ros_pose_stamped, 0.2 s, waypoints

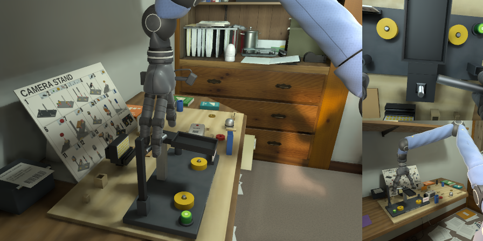R 613 -538 171, 1 3 -100, 75 67 3, 152, tips 0 -89 178, 15 90 178, -15 86 180. Base. Camera 913 -4 461, -51 -77 -39, -83 56 0
pose: {position: {x: 0.6128, y: -0.5377, z: 0.1709}, orientation: {x: 0.408, y: 0.913, z: 0.015, w: 0.001}}
gripper: {position: 0.1523}
thumb: {thumb_x: 0.0000, thumb_y: -0.0894, thumb_z: 0.1777}
index: {index_x: 0.0152, index_y: 0.0896, index_z: 0.1783}
middle: {middle_x: -0.0152, middle_y: 0.0861, middle_z: 0.1796}
base: {forward: 0.0000, left: 0.0000, turn_left: 0.000}

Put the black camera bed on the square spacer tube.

pose: {position: {x: 0.6122, y: -0.5377, z: 0.1721}, orientation: {x: 0.408, y: 0.913, z: 0.015, w: 0.001}}
thumb: {thumb_x: 0.0000, thumb_y: -0.0874, thumb_z: 0.1767}
index: {index_x: 0.0152, index_y: 0.0886, index_z: 0.1773}
middle: {middle_x: -0.0152, middle_y: 0.0901, middle_z: 0.1766}
